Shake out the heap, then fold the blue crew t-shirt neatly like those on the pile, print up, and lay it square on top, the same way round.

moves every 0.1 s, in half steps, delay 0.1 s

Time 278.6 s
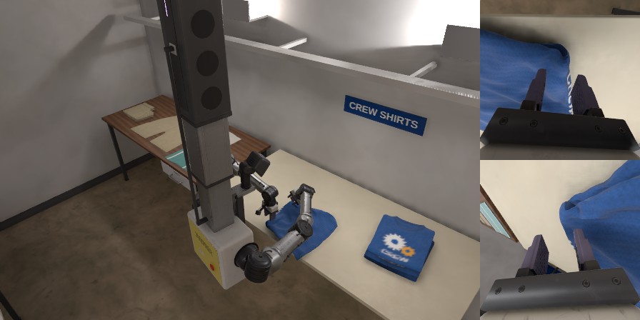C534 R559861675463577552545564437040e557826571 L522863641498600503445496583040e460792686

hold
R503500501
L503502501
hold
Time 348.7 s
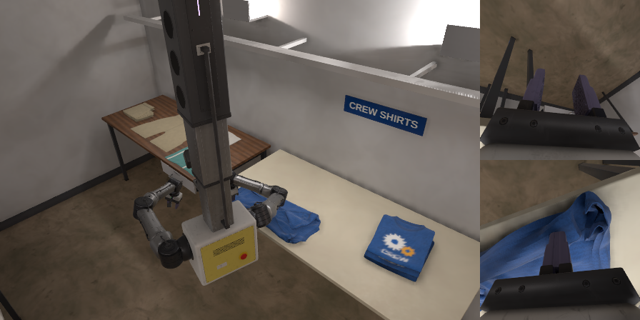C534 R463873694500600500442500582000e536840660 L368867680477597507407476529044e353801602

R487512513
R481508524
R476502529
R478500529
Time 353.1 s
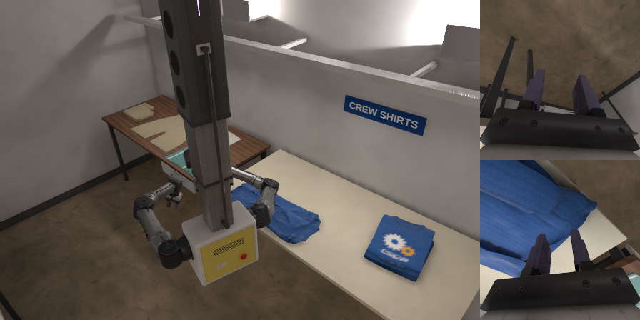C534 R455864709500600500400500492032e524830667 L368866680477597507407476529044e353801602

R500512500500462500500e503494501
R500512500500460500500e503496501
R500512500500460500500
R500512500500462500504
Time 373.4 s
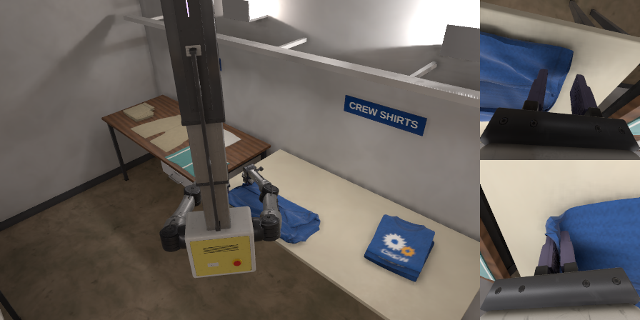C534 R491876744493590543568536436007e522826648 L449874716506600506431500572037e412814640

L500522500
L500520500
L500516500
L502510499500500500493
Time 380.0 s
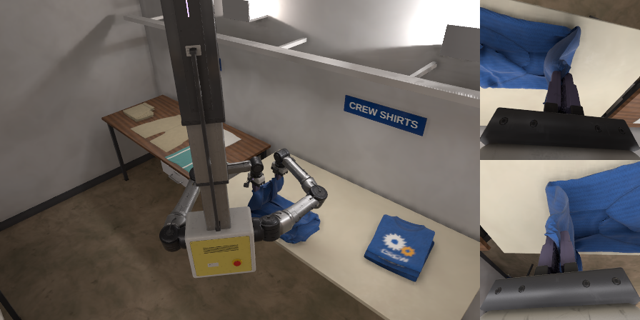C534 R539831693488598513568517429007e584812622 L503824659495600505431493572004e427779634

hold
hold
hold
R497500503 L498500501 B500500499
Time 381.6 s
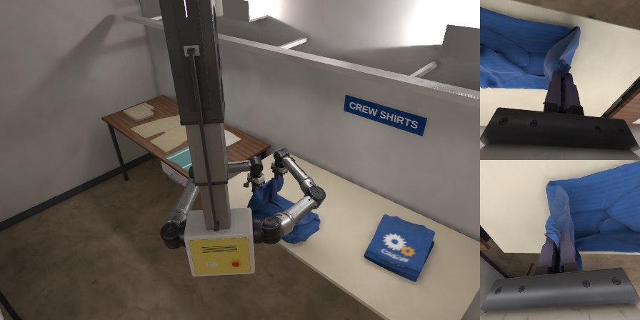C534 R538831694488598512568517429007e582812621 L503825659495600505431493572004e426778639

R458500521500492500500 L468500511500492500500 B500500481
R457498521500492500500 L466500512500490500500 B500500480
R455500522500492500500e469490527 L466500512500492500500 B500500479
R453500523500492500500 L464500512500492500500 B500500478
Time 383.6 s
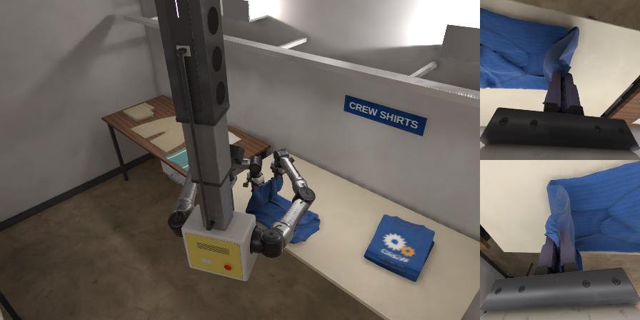C534 R538831694488598512568517429007e566807613 L502825659495600505431493572004e423776659

R451500523500490500500 L462500513500490500500 B500500477
R453498523500492500500 L462500513500492500500 B500500478
R455500522500492500500 L466500512500492500500 B500500479
R457500521500492500500 L468500511500492500500 B500500480
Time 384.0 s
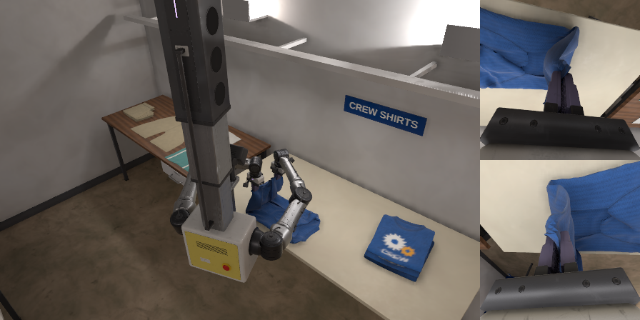C534 R538831694488598512568517429007e562806612 L502825660495600505431493572004e423776663

R458500521500492500500 L468500511500492500500 B500500481
R462500519500494500500 L470498510500492500500 B500500482
R463500517500494500500 L472498512500492500500 B500500483
R465500516499494498500 L475500508501494502500e475492500 B500500484
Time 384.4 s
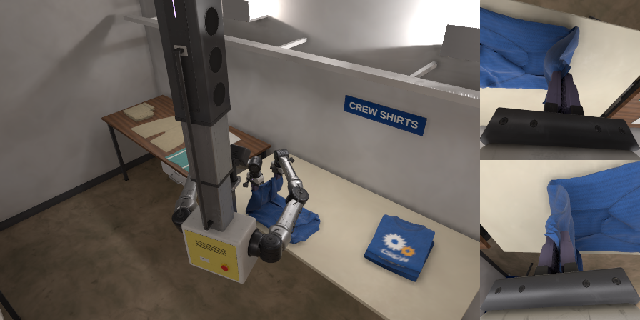C534 R537831694487598512568518429007e557804610 L502824660495600505431493572004e423776666

R469498515501494497500 L477500508501494502500 B500500486
R473500514502494499500 L479500507500494500500 B500500487
R477500512500496500500 L479500507 B500500488
R479500512500496500500 L483500506500496500500 B500500490
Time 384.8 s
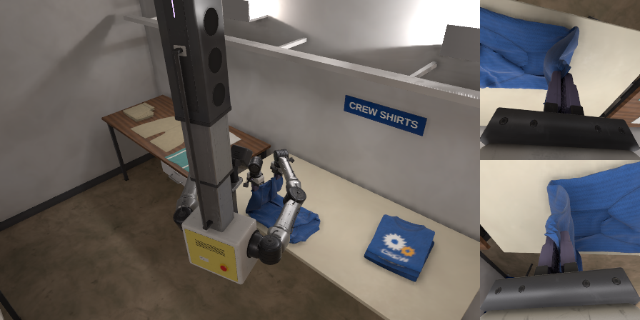C534 R538831694488598513568518429007e554803609 L502824660495600505431493572004e424775668

R480498511500496500500 L487500505 B500500492
R484500508 L489500506500496500500 B500500493
R489500506500498500500 L491500503 B500500494
R493500504 L492500503 B500500495
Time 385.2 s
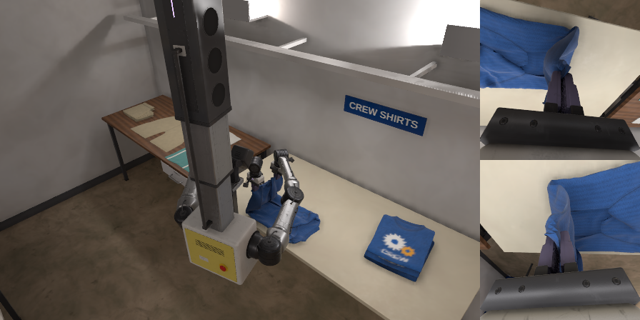C534 R537831694488598513568518429007e550802609 L502824660495600505430493572004e424776670

R494500502
hold
hold
hold
R500500500
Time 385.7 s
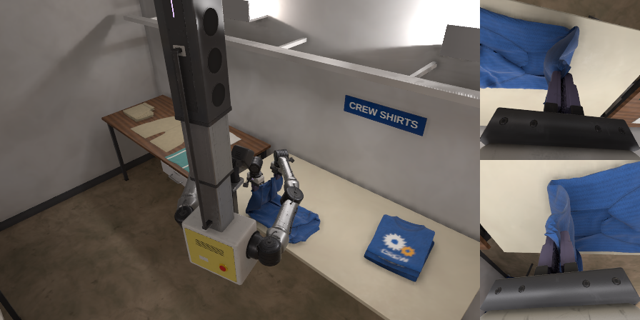C534 R537831694488598513568518429007e550801608 L502825660495600505431493572004e424776670

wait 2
R511504488 L513504487
R525510474 L525510474
R540516463501500502500 L539516459
R544518457 L547520452
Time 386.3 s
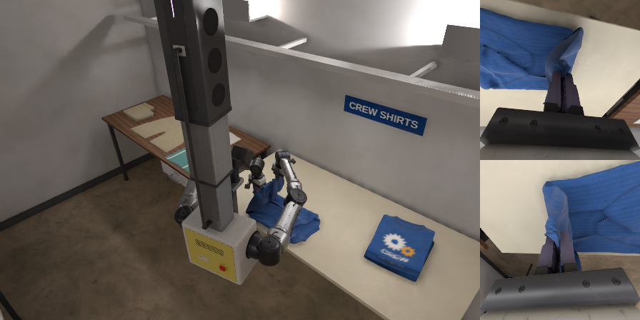C534 R539832692488598513568518429007e554803606 L505825657495600505431493572004e427776670

R546522455 L550524449
R548524454501500502500 L548526450
R548526454 L548528450e560506484
R548526454501502502500 L549528451e559506482
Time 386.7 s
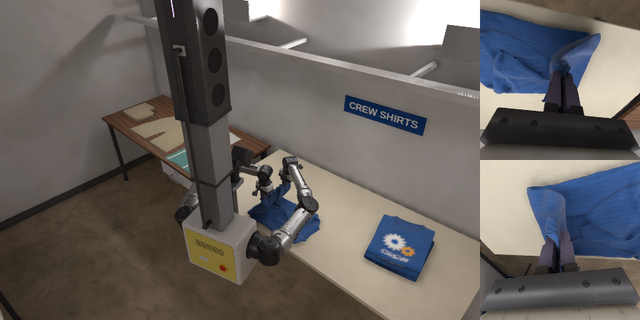C534 R550837682487598514568519429007e568810598 L516831646495600505431493572004e439778668

R544526455 L547528452e559508480
R543528458501500502500 L544530455
R541530458 L542534456500502500500
R539530459503500501500 L540534457
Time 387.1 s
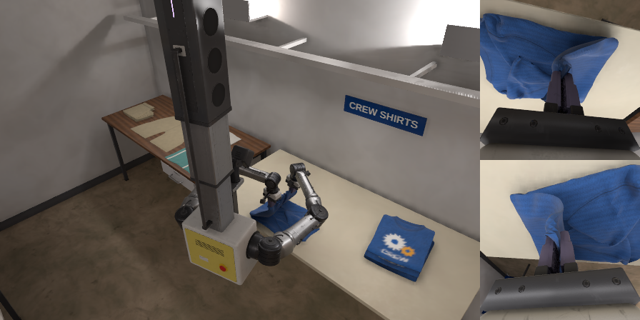C534 R560843672486598515567520429007e579817589 L526837636495600505431493572004e451780664

R538530462 L541536458503500501500
R538534462501500502500e533518455 L539538459
R538536462501500504500 L539542459503500503500
R538538464 L538544462503500503500
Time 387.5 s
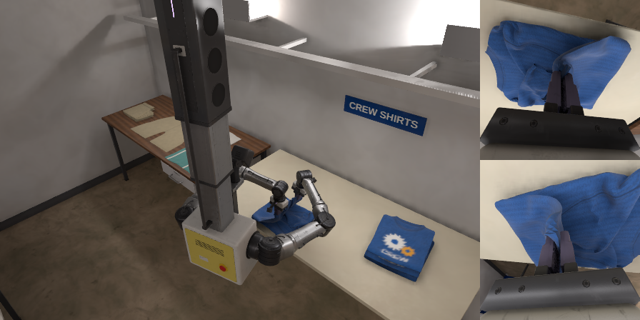C534 R568849664485598516567522429007e586822579 L534845627494600506431491572004e463784659

R536538464501500502500 L536546462503500503500
R533538466503500501500 L533544466503500501500
R528536469503500503500 L531542468503500501500
R526536472 L528542469503500503500e541520467
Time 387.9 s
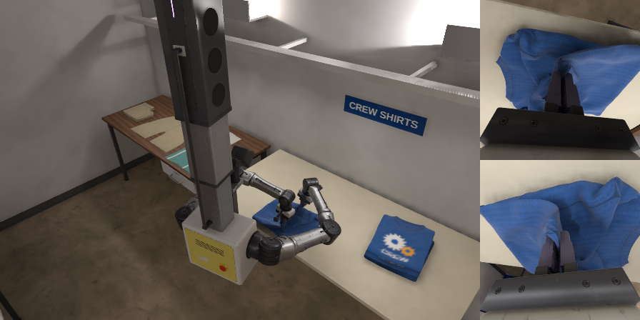C534 R575857657484597518567524430007e592826570 L541855619492599508432488572004e473790652

R526534476503500503500 L524540473503500503500
R523532480 L524538477505500502500
R519530481503500503500 L521536480505500502500
R516528484503500503500 L519534481506500504500
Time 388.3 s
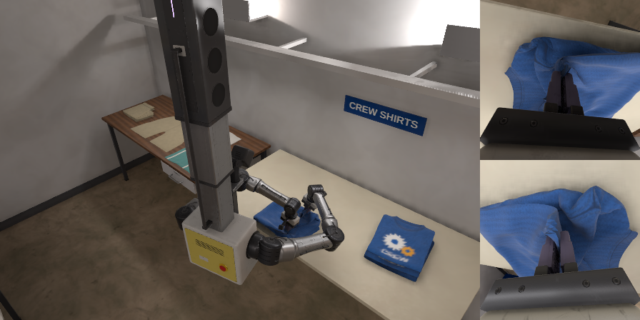C534 R580864652482596520566527430007e594830563 L547863614489599511432485572004e481795646

R516526486503500503500 L516532484504500505500
R513524489503500503500 L513528487503500503500
R508518493 L509522490503500503500
R504514494503500501500 L507516496
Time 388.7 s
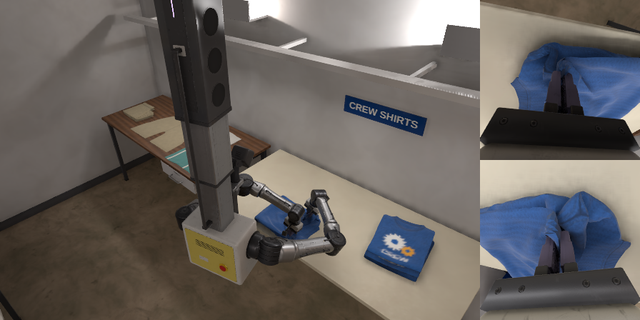C534 R583870649479595522566530431007e596833558 L550869611487598514432481571004e486800640

L503508497503500501500
hold
hold
hold
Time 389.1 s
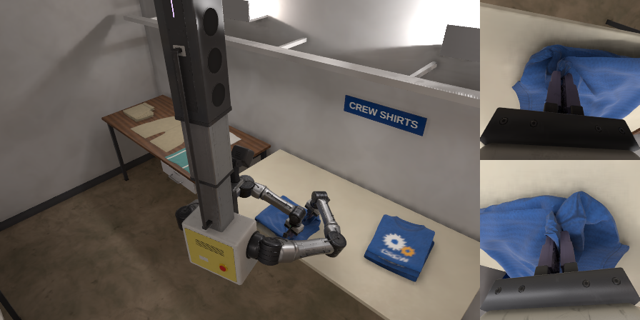C534 R583871648479595523566531431007e596834557 L550871610486598515433479571004e488801639

hold
R503502497495500498500 L502502499497500499500
R508504493491500492500 L503504497494500496500
R512506492488500489500 L503506497494500494500
R513506489487500486500 L504508494493500492500
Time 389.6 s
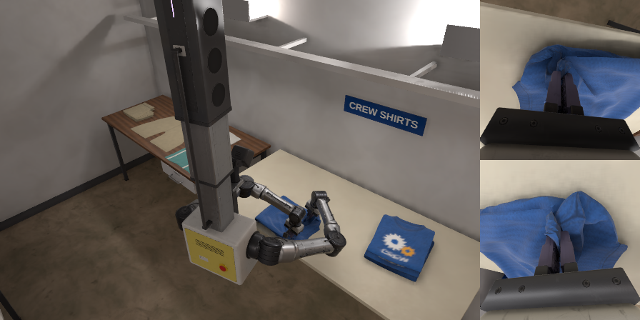C534 R584871648481596520566527430007e596834557 L551871610487598513432481571004e487802639

R513506487484500484500 L506508494490500491500
R513506487484500484500 L506506494490500491500
R511506490487500487500 L505504496494500494500
R510504492491500492508 L503504497494500496510
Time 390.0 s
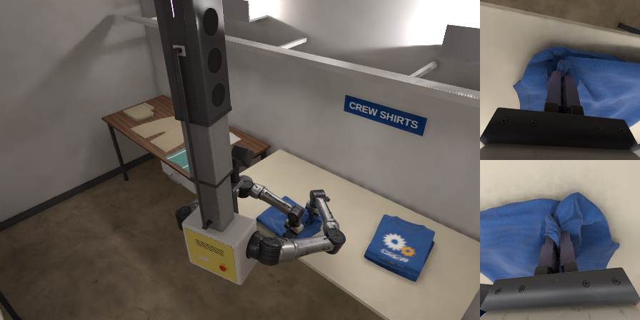C534 R586873645491599509568513428007e595832560 L552873609493599507432490572004e485804641

R508502493494500496500 L504504494
R508500493497500499522 L508502491499500498524
R509500490 L511500488e511494488
R511500488500500500534 L513500487500500500528
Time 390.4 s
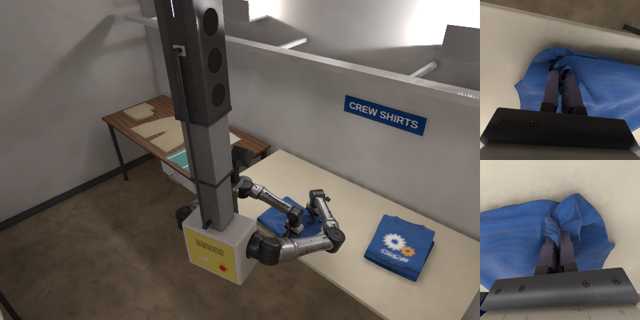C534 R588873644495600505569507428007e595831560 L552873608495600505431493572010e485805642

R511500488 L513500487
R513500487 L511500488500500500511
R514500485499500498500 L514500485
R517500481497500497500 L517500481497500499500
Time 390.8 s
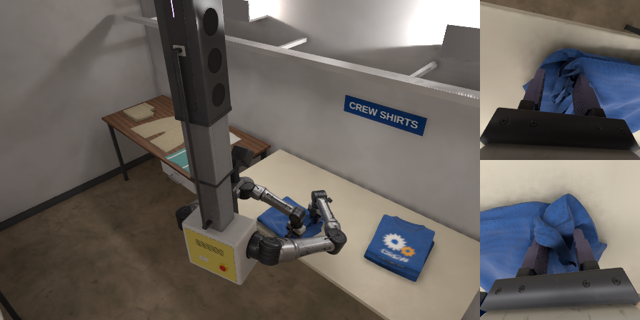C534 R591873642495600505569507428042e597831558 L555873605495600505431493572043e488804639

R522500478497500497500 L522500478497500497500
R523500475497500497503 L523500475496500495500
R523500475497500497500 L523500475496500495500
R522500478494500496504 L520500478496500495503
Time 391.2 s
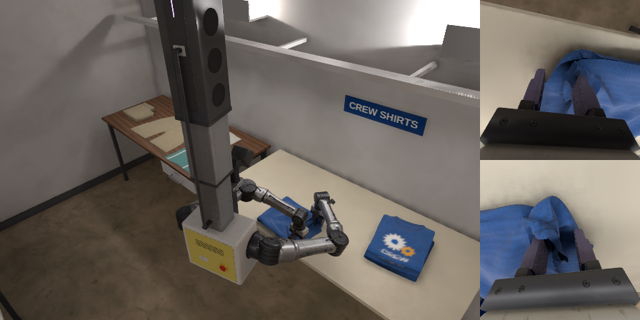C534 R595873637497600503569504428042e598830554 L559873601497600503431496572043e490806635

R517500481 L517498481497500497500
R513494487497500497500 L513494487497500497500
R511478490 L508478491
R508462493 L505462496
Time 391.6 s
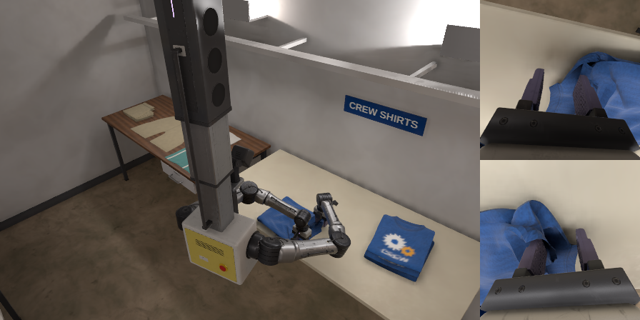C534 R598873633499600500569501428046e600829551 L563873597500600501431499572046e492807632

R508452493 L499452503e498466507
R508450491 L492450507e493462511
R508450491 L481450513
R506452492 L475452519
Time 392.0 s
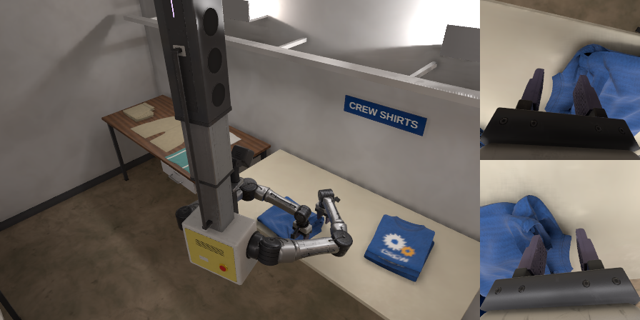C534 R600864631500600500569500428046e601825550 L563864597500600500431500573046e492801633

R506460494 L475460519
R505468496 L481470517
R503484497 L488484508
hold
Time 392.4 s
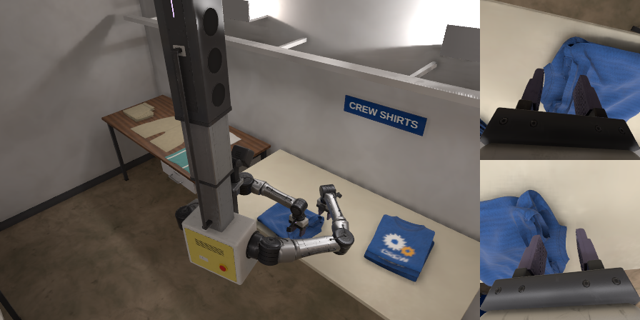C534 R602855630500600500569500428046e602822549 L558855601500600500431500573046e487796639

hold
R500500500 L500500500
R503498497500504500505e503492497
R523492480500522500500
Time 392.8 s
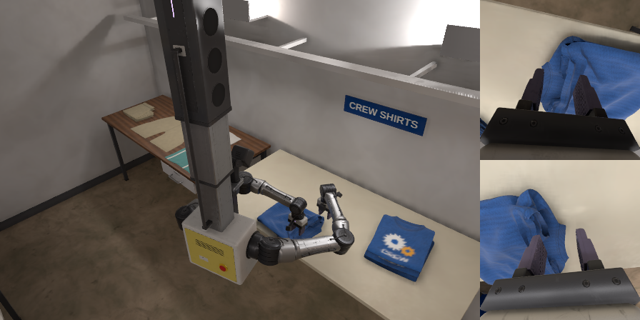C534 R602854630500600500569500427046e603822549 L558855601500600500431500573046e487795639

R547486458500544500511
R566482439500562500500
R574482432500572500506
R576482432500576500500
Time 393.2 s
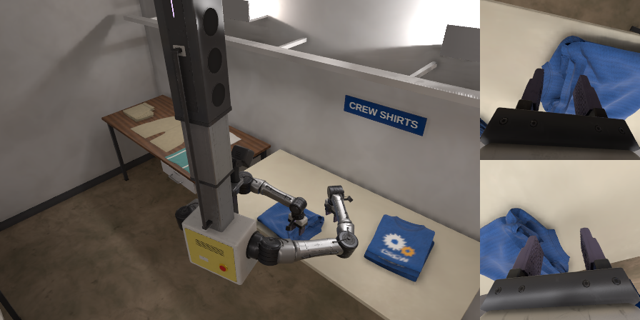C534 R612851620500600500540500408061e605820542 L558855601500600500431500573046e487795640

R574484432500576500506
R575488434500576500500
R573494437500576500505
R571498437500576500500
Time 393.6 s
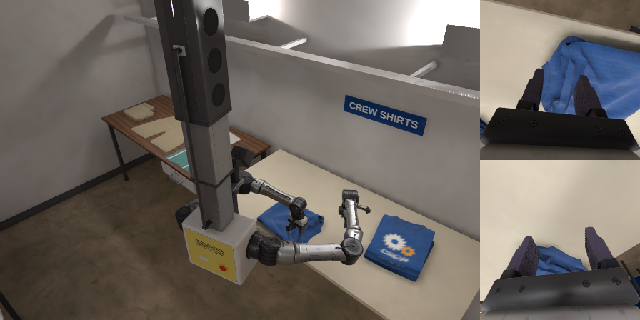C534 R628848606500600501485501401073e607818530 L558855601500600500431500573046e487795640

R568500441503576501504
R568502445503576501500e502488463
R568504445503576501504
R568504447504576499500
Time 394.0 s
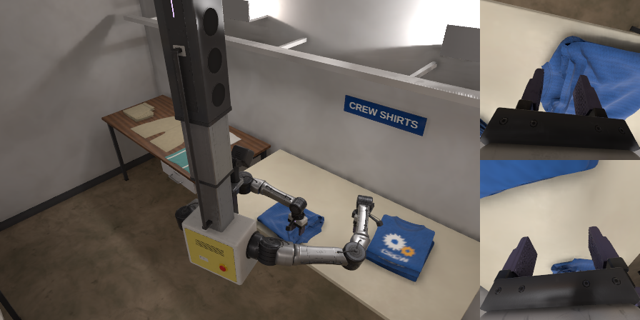C534 R642849594499600502435501424082e608816521 L558855601500600500431500573046e487795640

R567508447504576499505
R565510448503576501500
R565510450503576501504
R568510451504576499500
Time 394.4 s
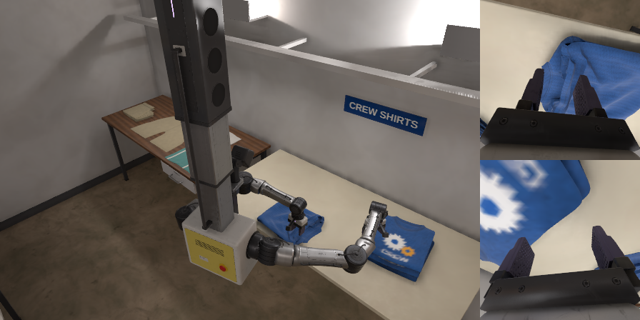C534 R654850584501600504407502463087e608815516 L558855601500600500431500573046e487795640

R568512451504576499503
R570516451503574501500
R570524453503572501500
R568536458503564501500
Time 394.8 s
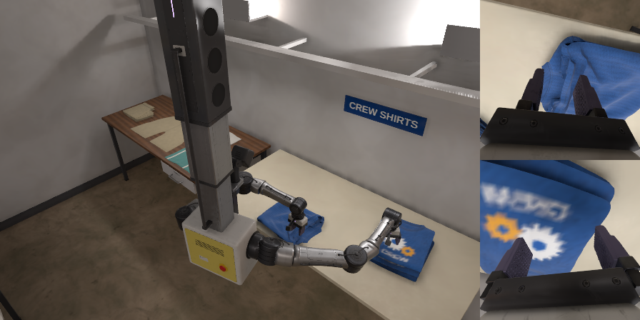C534 R671853573503600506403501524094e608815516 L558855601500600500431500573046e487795640

R565546461503556501500
R548538473500538500500
R527524486500522500500
R511510496
